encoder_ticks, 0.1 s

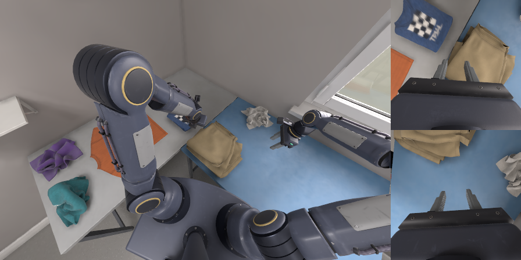R joints 42 38 42 96 -36 59 -75, 477 -263 950, 0 25 -97, 100 -1 0, 50. L joints -42 28 -35 121 -25 18 31, 453 150 971, 38 0 -93, -1 -100 0, 41. Torso joints 554. Base. Camera 40 21 1555, 53 18 -83, 32 -95 0
2522,2482,2531,3140,1640,2714,1193,50,1571,2368,1655,3426,1763,2256,2406,41,554,0,0,2048

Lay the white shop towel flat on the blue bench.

2450,2532,2491,3087,1608,2712,1258,47,1572,2368,1655,3426,1763,2256,2406,41,554,0,0,2048
